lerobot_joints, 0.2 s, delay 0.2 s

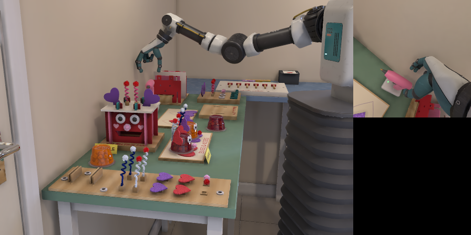R joints 61 44 50 34 -79 -17, 563 -627 194, -1 0 -100, 98 -19 -1, 62, tips 15 9 124, 23 85 126, 6 86 126, -10 40 66, -21 39 59. Torso joints 360. Base. Camera 699 1040 434, -15 -95 -27, -99 15 0
{"j1.pos": 60.8, "j2.pos": 43.7, "j3.pos": 49.7, "j4.pos": 33.8, "j5.pos": -79.4, "j6.pos": -17.4, "grip.pos": 64, "thumb_x.pos": 15.1, "thumb_y.pos": 8.8, "thumb_z.pos": 124.3, "index_x.pos": 23.5, "index_y.pos": 85.1, "index_z.pos": 125.5, "middle_x.pos": 6.2, "middle_y.pos": 85.9, "middle_z.pos": 125.6, "ring_x.pos": -10.2, "ring_y.pos": 40.1, "ring_z.pos": 65.6, "little_x.pos": -21.0, "little_y.pos": 38.9, "little_z.pos": 59.5, "t1.pos": 359.7, "forward.pos": 0.0, "left.pos": 0.0, "turn_left.pos": 0.0}

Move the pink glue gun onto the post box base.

{"j1.pos": 54.9, "j2.pos": 43.5, "j3.pos": 48.5, "j4.pos": 36.6, "j5.pos": -72.7, "j6.pos": -18.0, "grip.pos": 65, "thumb_x.pos": 15.2, "thumb_y.pos": 8.5, "thumb_z.pos": 124.3, "index_x.pos": 23.5, "index_y.pos": 85.0, "index_z.pos": 125.5, "middle_x.pos": 6.2, "middle_y.pos": 85.7, "middle_z.pos": 125.6, "ring_x.pos": -10.2, "ring_y.pos": 40.2, "ring_z.pos": 65.4, "little_x.pos": -20.6, "little_y.pos": 38.9, "little_z.pos": 59.4, "t1.pos": 359.7, "forward.pos": -0.1, "left.pos": -0.1, "turn_left.pos": 0.0}
